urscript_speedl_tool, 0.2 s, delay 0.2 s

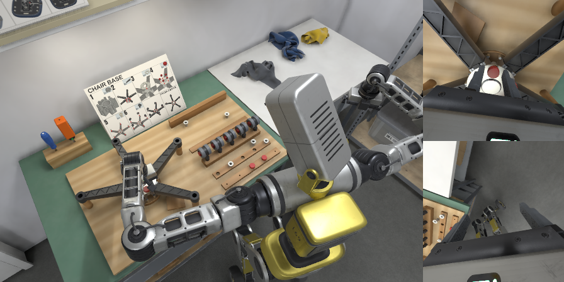R 576 867 747, 0 100 0, 96 0 -29, 110. L -268 1010 490, 0 100 0, -87 0 -49, 39. Base. Camera 1124, 0 81 58, 100 1 0

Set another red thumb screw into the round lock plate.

speedl(in_tool([0.000, 0.000, 0.000, 0.00, 0.00, 0.00]), a=5) # right
rq_move(0) # right
speedl(in_tool([0.001, -0.006, -0.036, 0.00, 0.00, 0.00]), a=5) # left
rq_move(165) # left
set_base([0.000, 0.000, 0.00])
